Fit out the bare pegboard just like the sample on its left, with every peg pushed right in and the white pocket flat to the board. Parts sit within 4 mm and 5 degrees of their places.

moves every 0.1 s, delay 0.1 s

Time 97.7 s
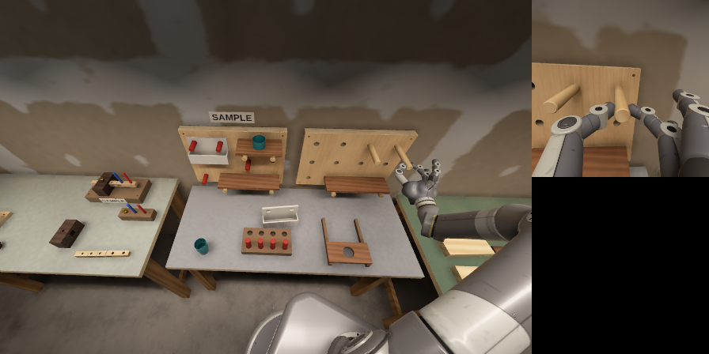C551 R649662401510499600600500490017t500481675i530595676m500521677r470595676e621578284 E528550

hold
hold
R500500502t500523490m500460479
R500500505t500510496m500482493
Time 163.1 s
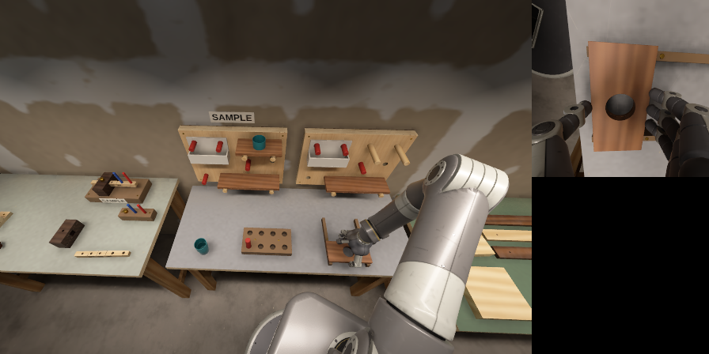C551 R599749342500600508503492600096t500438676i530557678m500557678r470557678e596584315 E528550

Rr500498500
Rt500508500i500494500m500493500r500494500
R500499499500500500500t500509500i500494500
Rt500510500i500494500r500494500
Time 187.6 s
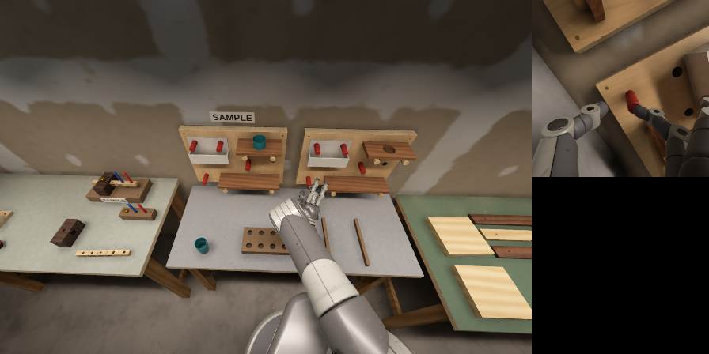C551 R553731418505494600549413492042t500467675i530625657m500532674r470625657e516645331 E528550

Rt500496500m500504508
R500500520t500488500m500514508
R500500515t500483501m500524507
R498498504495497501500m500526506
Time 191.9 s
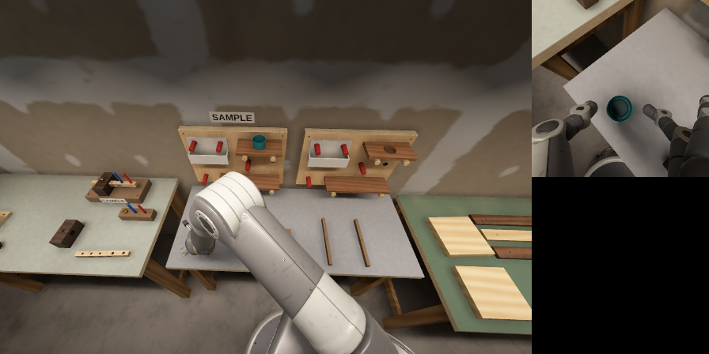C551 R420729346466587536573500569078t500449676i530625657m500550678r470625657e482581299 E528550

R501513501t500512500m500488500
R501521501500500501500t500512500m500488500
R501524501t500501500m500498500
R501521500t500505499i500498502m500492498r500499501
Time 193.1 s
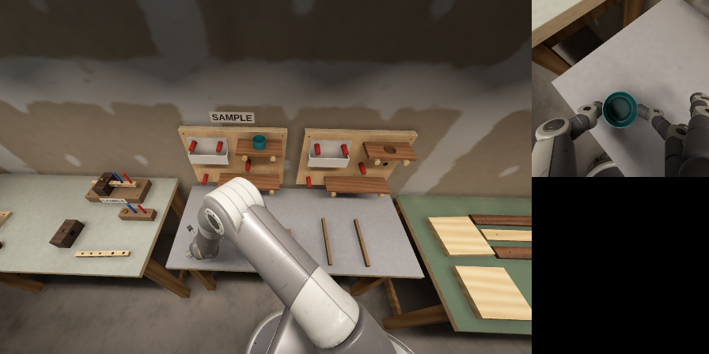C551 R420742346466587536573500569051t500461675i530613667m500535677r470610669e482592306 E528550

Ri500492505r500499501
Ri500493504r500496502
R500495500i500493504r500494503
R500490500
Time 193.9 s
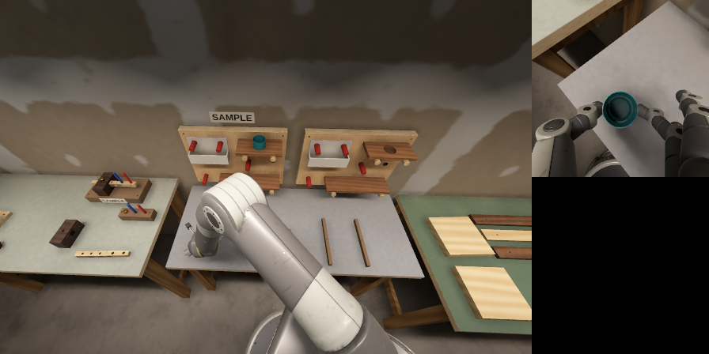C551 R422731346465586537573500568051t500461675i530598675m500535677r470598675e484582303 E528550

R530472508500503500500i500497501r500497501
R540474510500504500500
R544476510499504500500
R546476511499504500500
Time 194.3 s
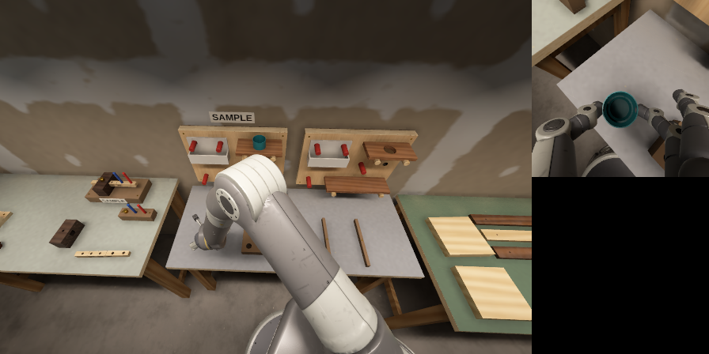C551 R438719350467586538577501564051t500461675i530595676m500535677r470595676e497569305 E528550

R547476511500504500500
R548476511500504499500
R547476511500504499500
R547476512500504500500
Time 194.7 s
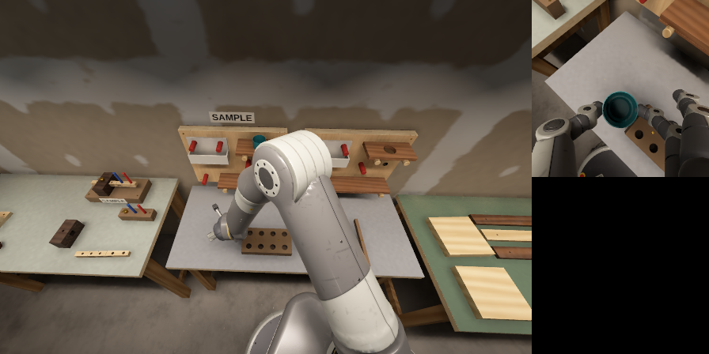C551 R457709355470587540580500560051t500461675i530595676m500535677r470595676e514558306 E528550

R547477512499504500500
R547477512499504500500
R547476511500504500500
R547476511500504500500
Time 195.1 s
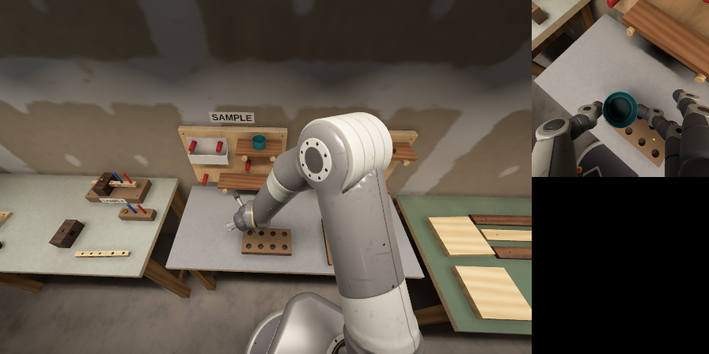C551 R480697361473587542584501554051t500461675i530595676m500535677r470595676e531549302 E528550

R548476511500505500500
R547476511500505500500
R547476512500504500500
R547476512500504500500
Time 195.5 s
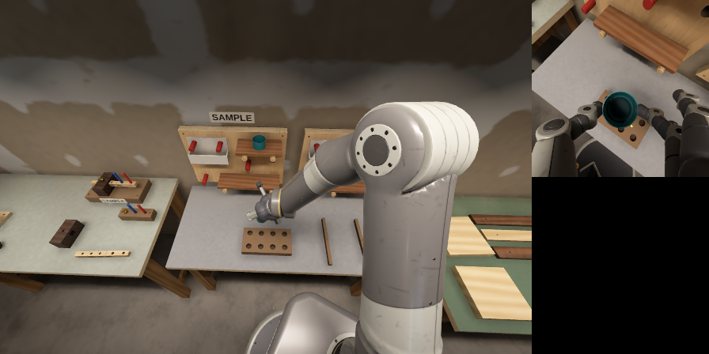C551 R499688365475586544587501549051t500461675i530595676m500535677r470595676e546541295 E528550

R548476511500504500500
R547476511499504500500
R547476512499504500500
R547476512500504500500
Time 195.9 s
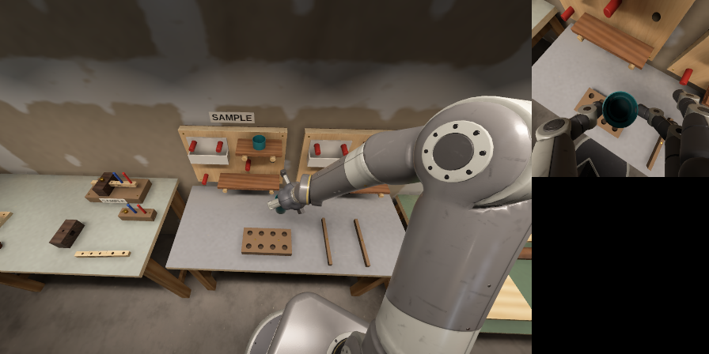C551 R520677370478587545590501543051t500461675i530595676m500535677r470595676e559536285 E528550

R547477511500504500500
R547476511500504499500
R547476512500504500500
R546476512500504500500
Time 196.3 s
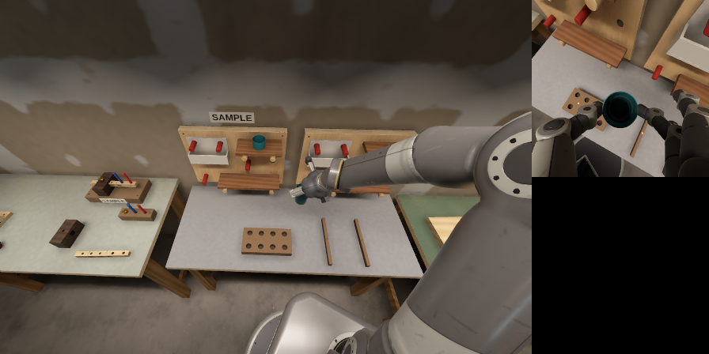C551 R544665376481587546593501537051t500461675i530595676m500535677r470595676e567534277 E528550

R547476511500504500500
R547476511500504500500
R547476512500505500500e511500490
R547476512500505500500
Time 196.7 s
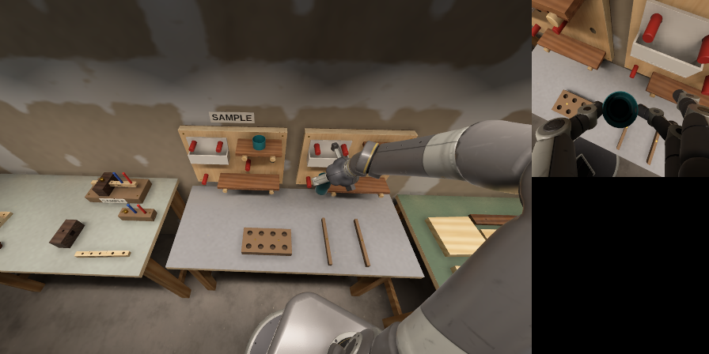C551 R563656381484587547595501531051t500461675i530595676m500535677r470595676e572533271 E528550

R548476511500504500500
R547476511500504499500
R547476512500504499500
R547476512500504500500
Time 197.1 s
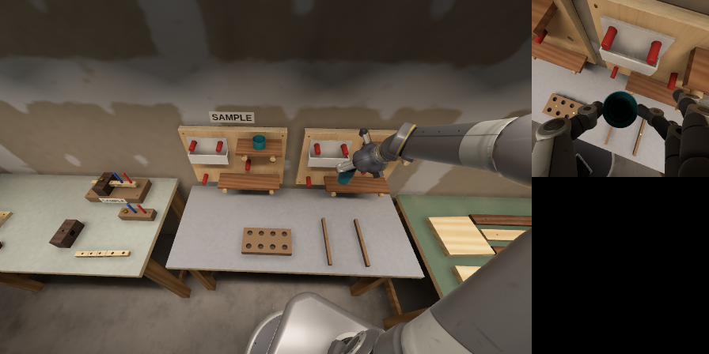C551 R587643386488587548597500524051t500461675i530595676m500535677r470595676e576534270 E528550

R547476511500505500500
R547477512501505500500
R546479514501505500500
R546482517500506500500
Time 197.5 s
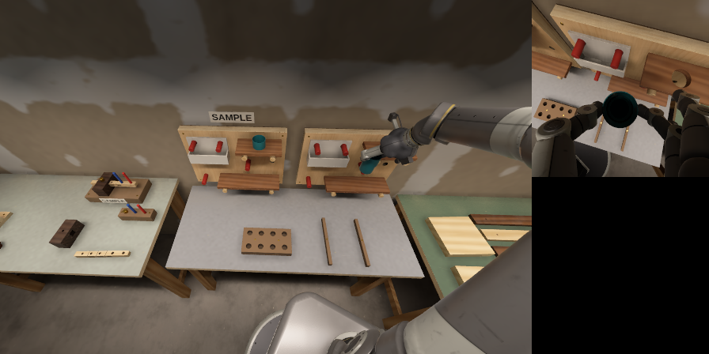C551 R605634391490587549598501518051t500461675i530595676m500535677r470595676e582537272 E528550

R546488521500508499500
R544492526500510499500
R539496529501510499500
R535499531501509499500
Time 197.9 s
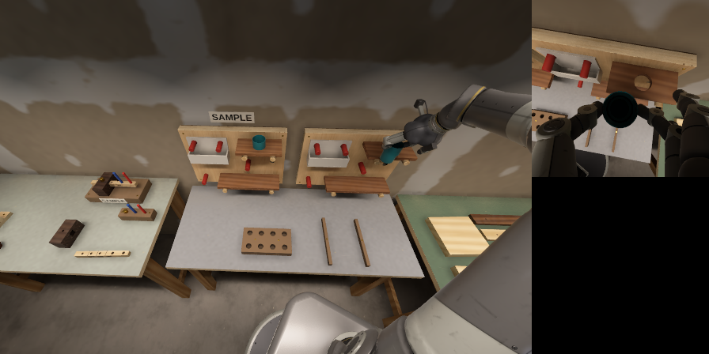C551 R627629403498587549600501504051t500461675i530595676m500535677r470595676e588544282 E528550

R525501531500507500500
R515503530501505500500
R506507525501502499500
R501508518
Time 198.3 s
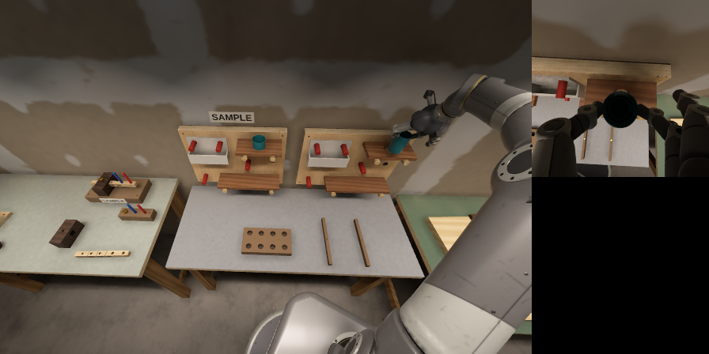C551 R635631415501587549600501497051t500461675i530595676m500535677r470595676e592555294 E528550

R499507511e504509507
R500506505
hold
R500500500
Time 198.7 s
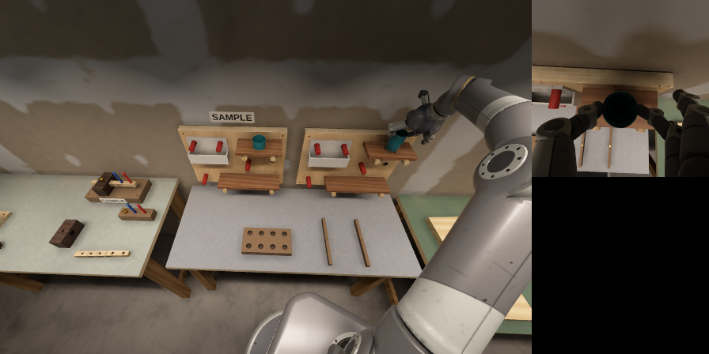C551 R635633419501587549600500497051t500461675i530595676m500535677r470595676e593557296 E528550

hold
R500500500
hold
hold
hold
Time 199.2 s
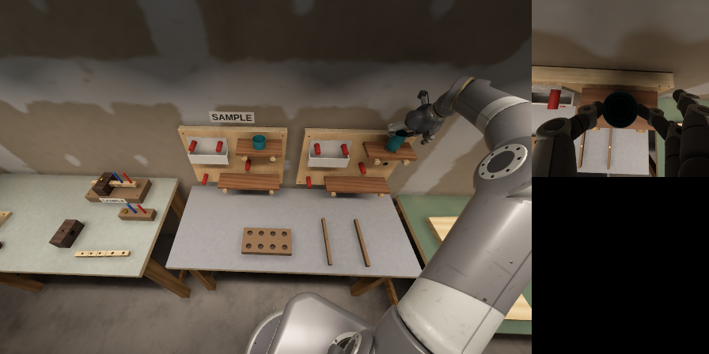C551 R635633419501587550600500497051t500461675i530595676m500535677r470595676e593557296 E528550

R499501500
R499503501
R499504501
R500505501
R500505500
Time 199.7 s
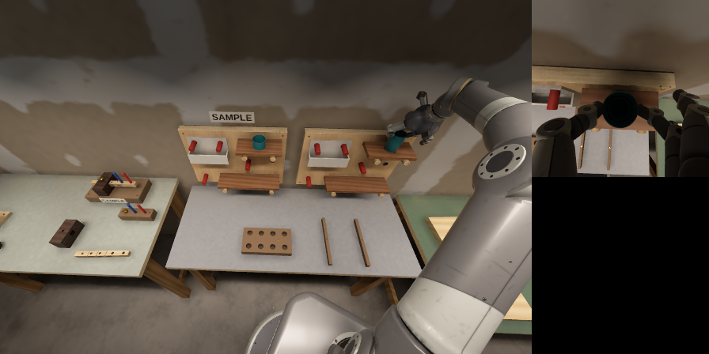C551 R635635419501587550600500497051t500461675i530595676m500535677r470595676e593558297 E528550

R500505499
R500505499
R500505500
R500505500
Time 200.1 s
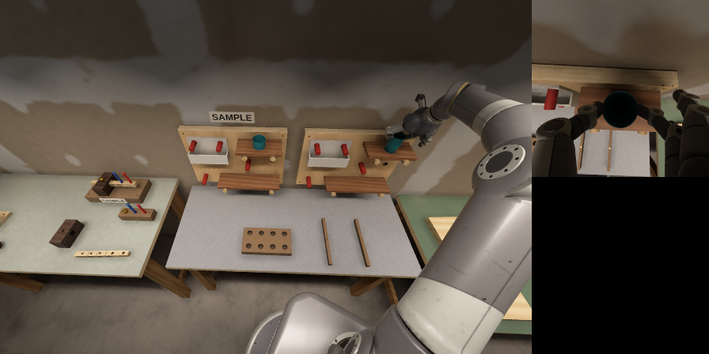C551 R635637419501587550600500497051t500461675i530595676m500535677r470595676e593558297 E528550

R500505500
R500505500
R500505499
R500505499
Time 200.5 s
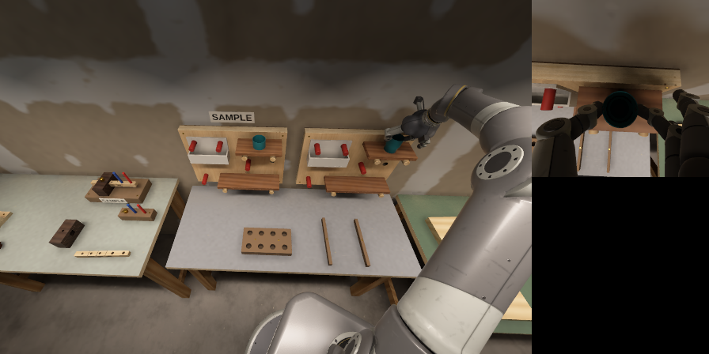C551 R635640419501587550600500497051t500461675i530595676m500535677r470595676e594559297 E528550

R500505500
R500505500
R500505499
R500504499
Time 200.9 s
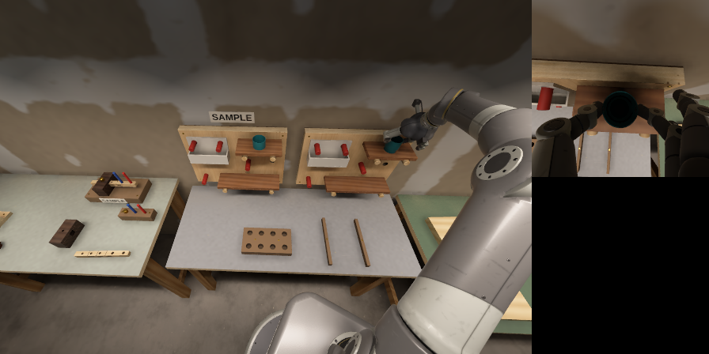C551 R635642419501587550600500497051t500461675i530595676m500535677r470595676e594559297 E528550

R499504499
R499505499
R500505499
R500505500
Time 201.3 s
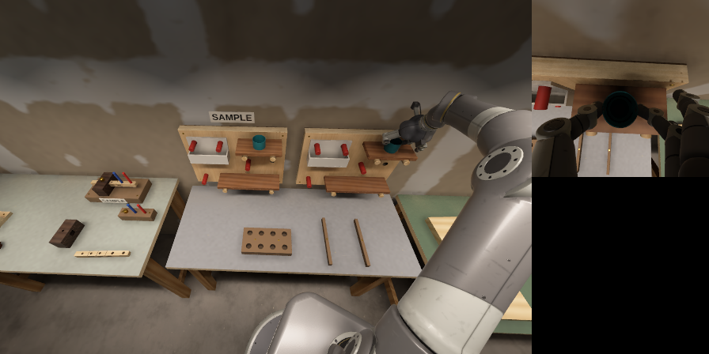C551 R635645419501587550600500497051t500461675i530595676m500535677r470595676e595560297 E528550

R500505500
R500504500
hold
hold
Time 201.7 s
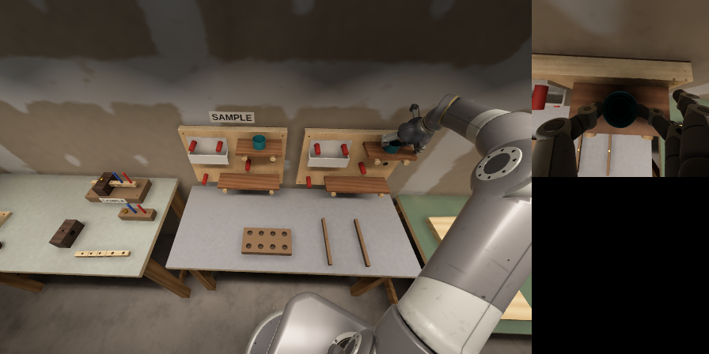C551 R635647419501587550600500497051t500461675i530595676m500535677r470595676e595560298 E528550

hold
Rt500510498m500485497
Rt500504499m500495499
Rt500499500m500501500
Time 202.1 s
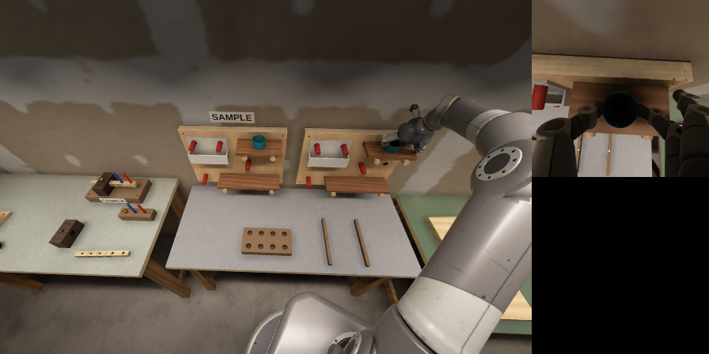C551 R635646419501587550600500497053t500461675i530595676m500537678r470595676e595560298 E528550

Rt500498500m500502500
Rt500496500m500502500
Rt500496500m500503500
Rt500488500i500514492m500512500r500514492
Rt500488500i500520489m500513500r500517491
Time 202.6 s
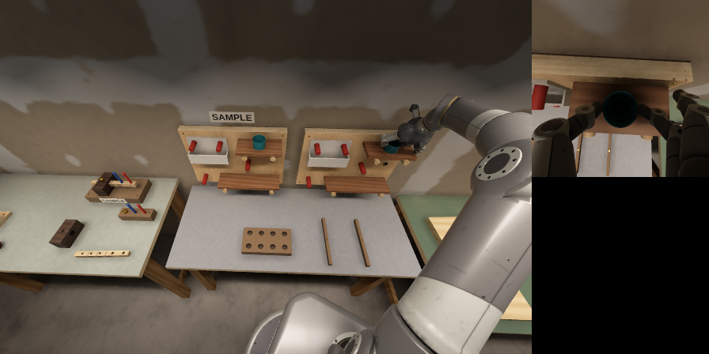C551 R635646419501587550600500497069t500453675i530602672m500545678r470602672e595560298 E528550

Ri500520488r500517490
Ri500515489m500505500r500515490
Ri500510492r500513490
Ri500507494
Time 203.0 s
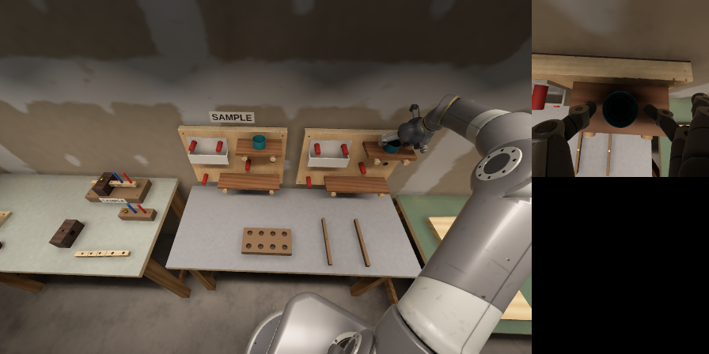C551 R635646419501587550600500497082t500446675i530620661m500552678r470620661e595560298 E528550

R500499500
R500494498i500502498r500502498
R500488496
R499479491r500501499
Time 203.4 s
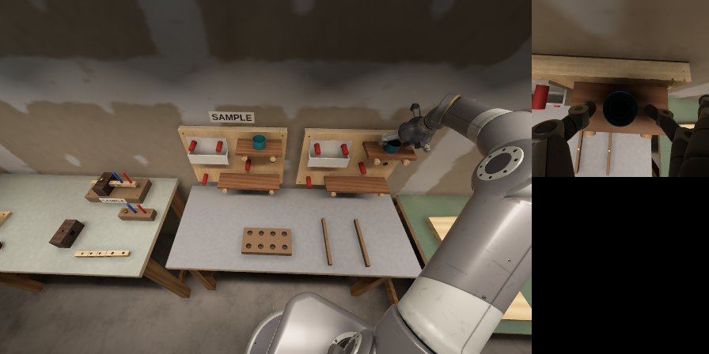C551 R635644418501587550600500497083t500446675i530624657m500552678r470624658e594559297 E528550

R499471485
R499469476
R499470469
R499472466
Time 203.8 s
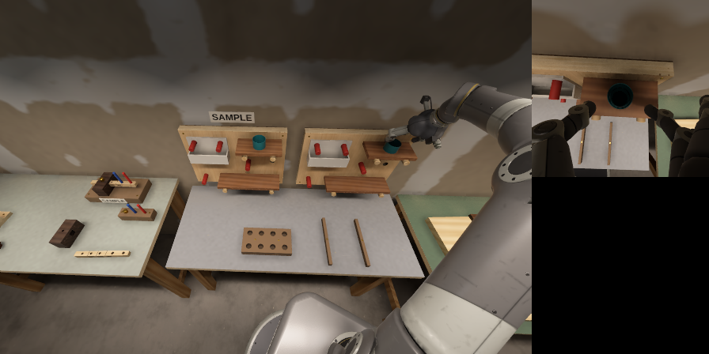C551 R635629406502587550600500496083t500446675i530624657m500552678r470624657e591549287 E528550

R499474467
R498480475
R499487484
R500495493
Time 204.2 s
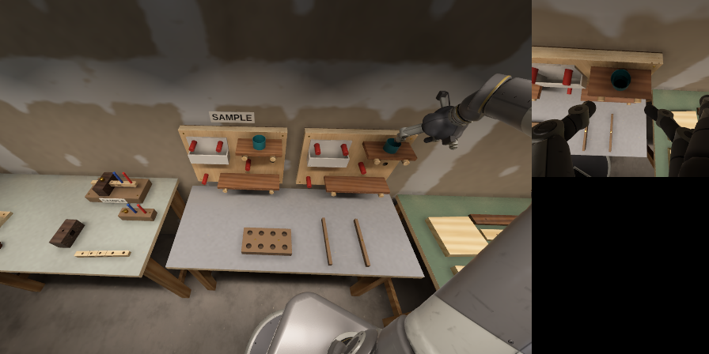C551 R634622397502587550600500497083t500446675i530624657m500552678r470624657e587541278 E528550

R500499498
R500500500
hold
hold
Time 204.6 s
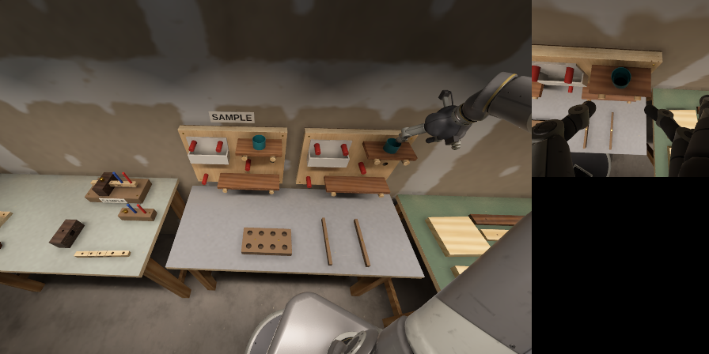C551 R634622396501587550600500497083t500446675i530624657m500552678r470624657e587541277 E528550

hold
hold
hold
hold
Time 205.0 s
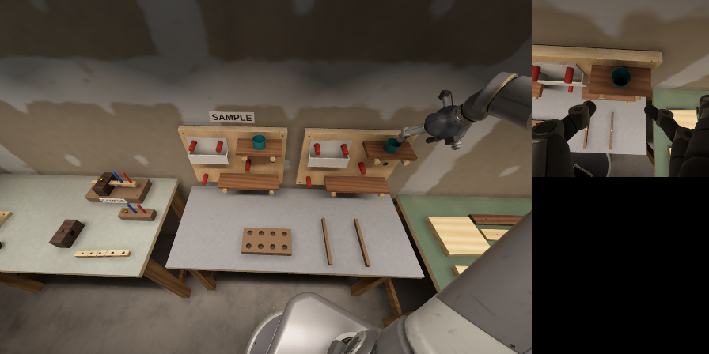C551 R634622396501587550600500497083t500446675i530624657m500552678r470624657e587541277 E528550

hold
